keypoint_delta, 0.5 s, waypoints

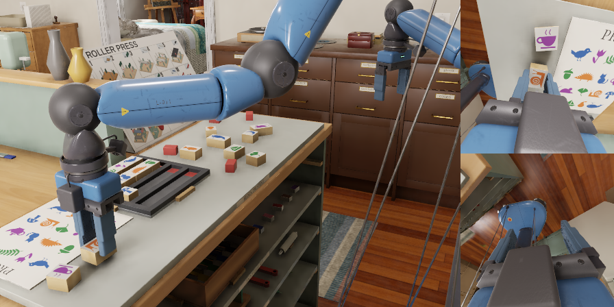R 454 350 1317, 0 100 0, 81 0 59, 94. L -226 406 647, 0 100 1, -86 0 51, 33. Base. Camera 456, -1 37 93, 100 3 0

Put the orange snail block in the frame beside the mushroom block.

R500500500 L506471552529500513470500485 B500500500
